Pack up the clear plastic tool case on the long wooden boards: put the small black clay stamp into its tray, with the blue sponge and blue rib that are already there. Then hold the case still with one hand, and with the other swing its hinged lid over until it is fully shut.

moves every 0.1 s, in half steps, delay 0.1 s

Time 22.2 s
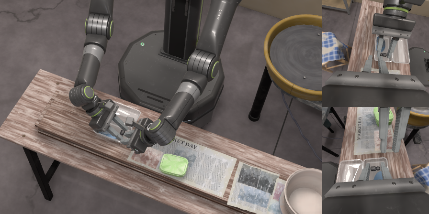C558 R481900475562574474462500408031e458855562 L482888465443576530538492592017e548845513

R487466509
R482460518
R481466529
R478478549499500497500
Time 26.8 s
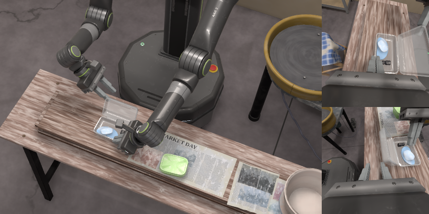C558 R469891509565571472461500408031e453876591 L474900469443576530538492592002e541844515

R493476474
R491482478
R495490487
hold
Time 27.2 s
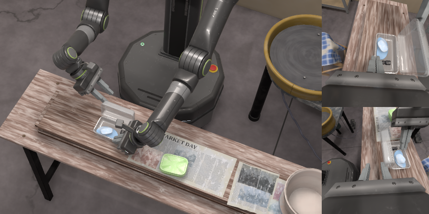C558 R467887505565571473461500408031e450873586 L474900469443576530538492592002e541844515

R502498501
hold
hold
hold
hold
hold
L503498504500500500511
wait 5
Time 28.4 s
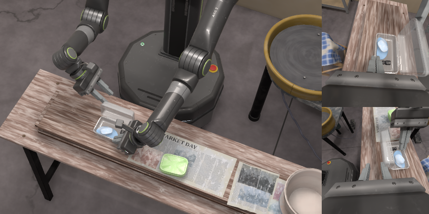C558 R467887504565571472461500408031e450873586 L474900469443576531538492592002e541844515

hold
hold
R499498502
L505488503
